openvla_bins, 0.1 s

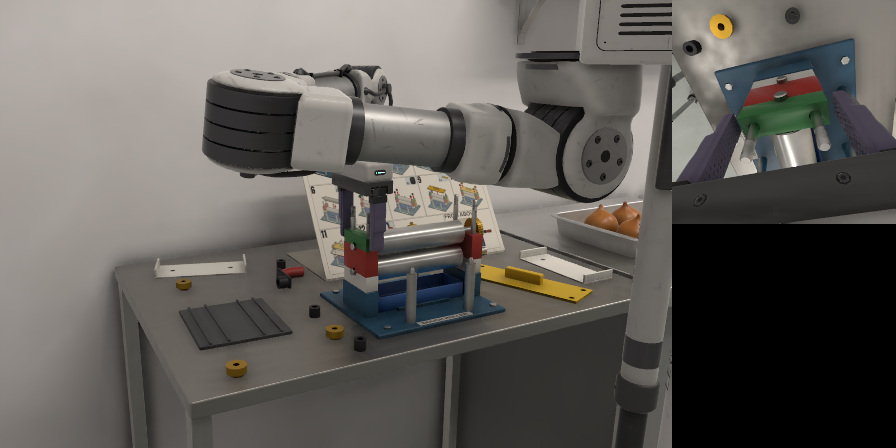R 39 17 1004, 1 97 25, -45 -22 87, 85. Base. Camera 400, 0 -97 -25

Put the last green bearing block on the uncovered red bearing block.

128 116 125 128 128 129 196 128 128 128
